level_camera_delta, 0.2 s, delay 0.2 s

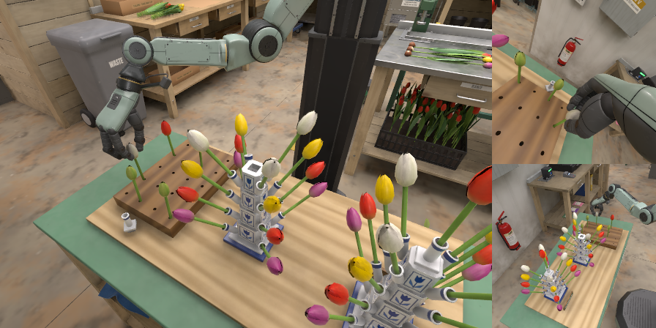R -329 461 596, 3 100 1, -57 2 -82, 21, tips 20 34 149, 31 72 150, 8 76 150, -13 49 75. Camera 1431, -1 66 76, 100 2 0

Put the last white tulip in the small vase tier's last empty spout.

R500476500500500500485t501503500i500498499m500499499r500501499
